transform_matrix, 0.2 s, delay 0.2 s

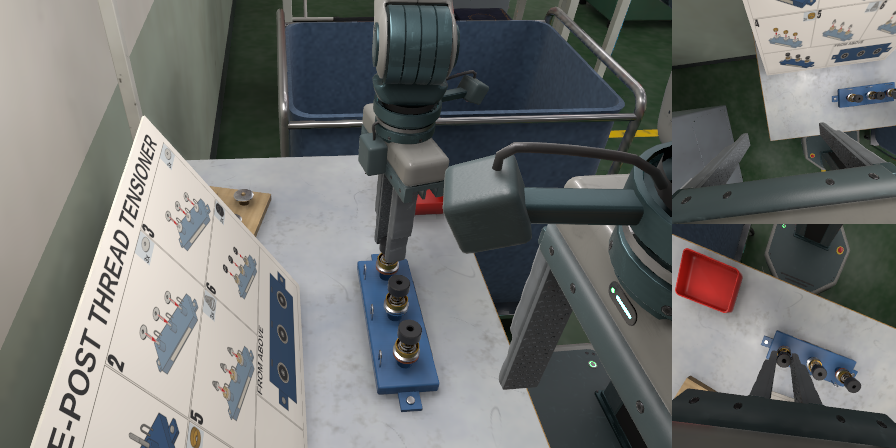R 522 27 76, 0 0 -100, -21 98 0, 25. L 505 404 245, 0 0 -100, 0 -100 0, 128. Base. Camera 656 531 555, -10 -75 -66, -99 10 2
right matrix: -0.978 -0.210 0.003 0.522 -0.210 0.978 -0.001 0.027 -0.002 -0.001 -1.000 0.076; gripper: 0.025
left matrix: 1.000 0.001 -0.002 0.505 0.001 -1.000 -0.002 0.404 -0.002 0.002 -1.000 0.245; gripper: 0.128
base: 0.000 0.000 0.000

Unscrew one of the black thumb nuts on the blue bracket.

right matrix: -0.277 -0.961 -0.002 0.521 -0.961 0.277 0.001 0.027 -0.001 0.002 -1.000 0.077; gripper: 0.000
left matrix: 1.000 0.001 -0.001 0.505 0.001 -1.000 -0.001 0.404 -0.001 0.001 -1.000 0.245
